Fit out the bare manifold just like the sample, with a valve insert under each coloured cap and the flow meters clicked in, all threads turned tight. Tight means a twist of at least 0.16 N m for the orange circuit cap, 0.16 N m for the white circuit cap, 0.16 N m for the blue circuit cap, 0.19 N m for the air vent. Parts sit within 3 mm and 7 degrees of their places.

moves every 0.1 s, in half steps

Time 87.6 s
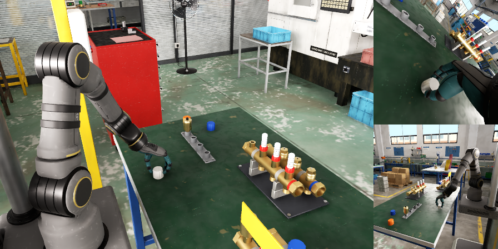C527 R471649457500600499600501502030t513516605i520558606m506559606e435543403

R502496499t500507499i500497499m500497499
R501486497t501516497i499495498m500494498
R501476497500498500500t502520495i499493497m500492497
R501466497t502515497i499494498m500494498
R500466500500496500500t501515497i499492499m499492498
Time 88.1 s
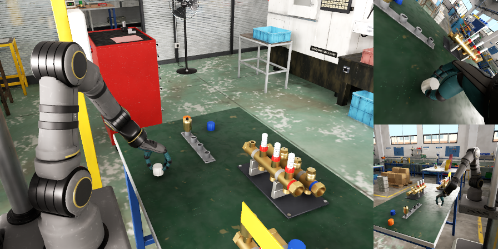C527 R471645457500600499600500502028t513518604i520558605m506559605e435542401

R500474500
Rt501516496i499491498
Rm500492497
Rt501517496
Rm500492497
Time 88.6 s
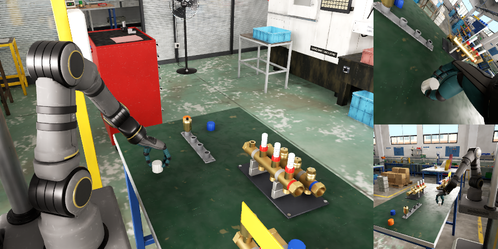C527 R471643457500600499600500503027t513518605i520557605m505558605e434541398

Rt501518496
R502494499t501518495m500491497
R502482499t501519495e500482500
R502462499i499491498e499464498
R502446499e499450496
R501438497t502520495e497446493
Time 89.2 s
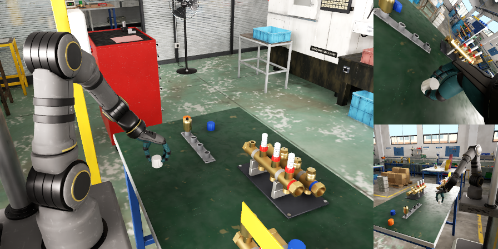C527 R471637457500600499600500503027t513518604i520557606m506558605e434537398

R501440497i498490497m499490497e498446494
R502448499t502521494e501448502
R502466499e502456510
hold
hold
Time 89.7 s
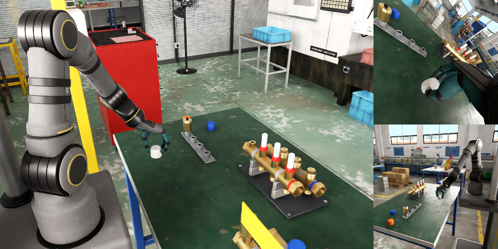C527 R471629457500600499600500503027t513518604i519557605m505558605e434527398

hold
hold
B501500500
B509500500
B522500500
B536501499
